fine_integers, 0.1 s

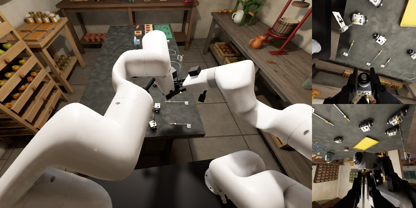R 412 -170 247, 50 65 -57, -79 61 0, 10. L 398 -118 213, 9 -23 -97, 94 34 0, 26. Camera -27 -10 661, 63 -8 -77, -13 -99 0
41210,-17001,24749,-9823,19912,5135,1021,39778,-11751,21278,16815,24013,-2036,2623

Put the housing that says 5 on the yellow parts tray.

41474,-16840,24857,-12284,19095,6146,2038,39887,-11714,21328,16782,24031,-2067,0
